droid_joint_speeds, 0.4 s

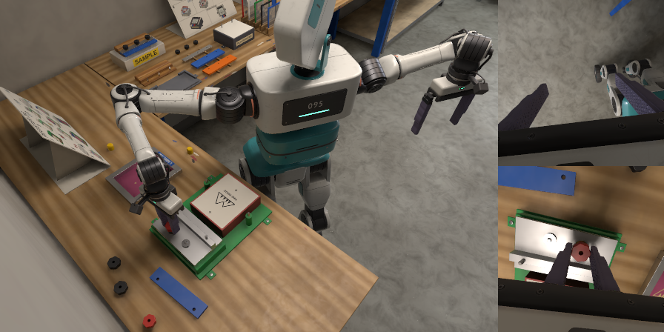R joints 78 111 -79 122 -86 87 -114, 258 -500 94, 1 0 -100, -82 -57 0, 34. L joints 157 78 -117 123 123 -115 49, 279 349 289, 0 0 -100, 0 -100 0, 128. Torso joints 376. Base. Camera 888 -417 1026, -64 18 -75, 29 96 -2

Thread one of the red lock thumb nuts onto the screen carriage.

[-0.04, -0.01, -0.06, 0.00, -0.04, -0.08, 0.00, 0.81, 0.00, -0.01, 0.00, 0.00, 0.00, 0.00, 0.00, 0.00, 0.000, 0.000, 0.000, 0.000]
